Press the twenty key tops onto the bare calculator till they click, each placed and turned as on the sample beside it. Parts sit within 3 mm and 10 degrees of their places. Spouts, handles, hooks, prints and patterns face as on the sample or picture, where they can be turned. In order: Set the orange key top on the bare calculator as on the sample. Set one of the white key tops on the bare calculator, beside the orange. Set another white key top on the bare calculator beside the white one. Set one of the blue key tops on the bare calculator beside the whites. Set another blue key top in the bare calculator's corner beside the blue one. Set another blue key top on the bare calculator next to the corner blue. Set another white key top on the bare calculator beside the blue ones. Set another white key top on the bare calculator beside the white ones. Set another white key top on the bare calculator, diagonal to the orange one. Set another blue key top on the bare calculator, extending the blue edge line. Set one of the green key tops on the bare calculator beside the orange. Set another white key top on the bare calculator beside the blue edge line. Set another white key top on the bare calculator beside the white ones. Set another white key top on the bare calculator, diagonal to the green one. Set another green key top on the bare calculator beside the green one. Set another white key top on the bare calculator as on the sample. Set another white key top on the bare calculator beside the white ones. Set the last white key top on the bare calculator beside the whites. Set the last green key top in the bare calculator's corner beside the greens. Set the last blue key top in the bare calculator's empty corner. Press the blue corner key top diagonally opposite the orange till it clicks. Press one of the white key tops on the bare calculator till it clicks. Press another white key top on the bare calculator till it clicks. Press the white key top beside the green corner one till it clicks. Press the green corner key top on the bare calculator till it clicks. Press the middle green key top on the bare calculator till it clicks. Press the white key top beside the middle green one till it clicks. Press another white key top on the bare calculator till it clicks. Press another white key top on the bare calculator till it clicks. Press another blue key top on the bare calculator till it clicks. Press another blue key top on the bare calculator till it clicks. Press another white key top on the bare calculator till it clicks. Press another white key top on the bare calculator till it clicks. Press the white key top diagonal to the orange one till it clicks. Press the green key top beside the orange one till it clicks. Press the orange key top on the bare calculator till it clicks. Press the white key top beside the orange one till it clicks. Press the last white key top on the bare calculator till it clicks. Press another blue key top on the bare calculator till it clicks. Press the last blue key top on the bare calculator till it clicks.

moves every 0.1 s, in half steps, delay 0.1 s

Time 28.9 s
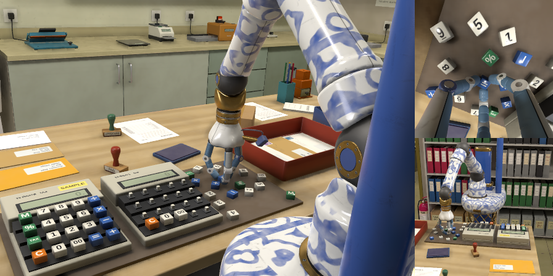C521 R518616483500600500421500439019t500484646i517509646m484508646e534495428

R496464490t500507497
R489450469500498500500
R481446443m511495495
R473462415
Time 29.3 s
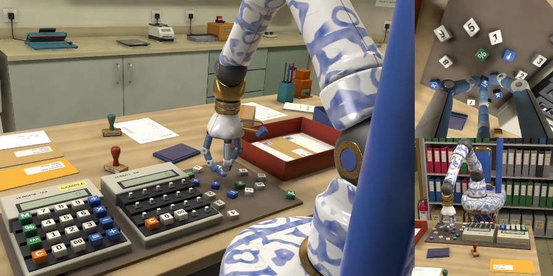C521 R516608478500600501421500438019t500484646i516509646m484508646e535490423

R467482393
R461494385
R461498382497498500500
R463500386
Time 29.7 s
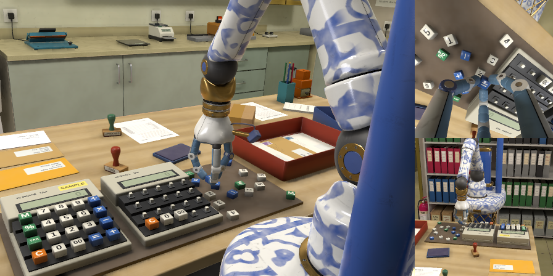C521 R508604454500600501421501438019t500484646i516509646m485508646e533480409

R467502396
R475500419
R483500444
R491506470
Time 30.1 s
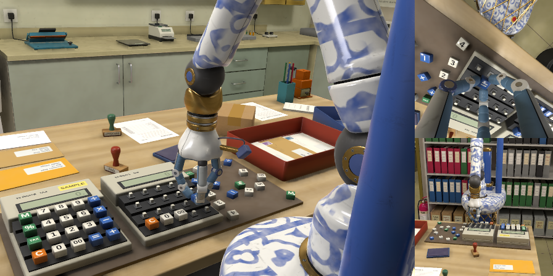C521 R501604434500600501422500438019t500484646i516509646m485508646e531475398

R496510490
R499508499
hold
hold
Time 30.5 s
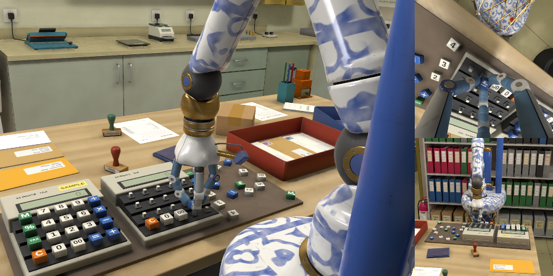C521 R500606432500600500422500438019t500484646i516509646m485508646e530475397

hold
R501506501500504500500
R501510501500508500500
R501512501i490496496e487508501
R501514501500502500500t500506498i492497497m509497496
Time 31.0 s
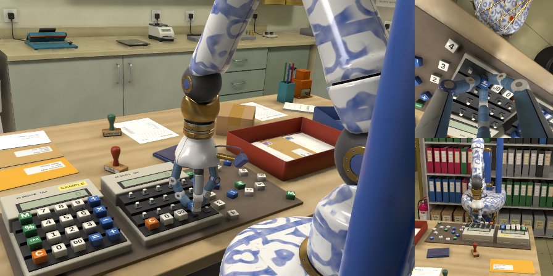C521 R500607432500600500420500440019t500484646i516509646m485508646e529476398

R500512500t500502499i497499499m503499499
R500508500t500499500i501500500m499500500
Rt500498500m499500500
hold
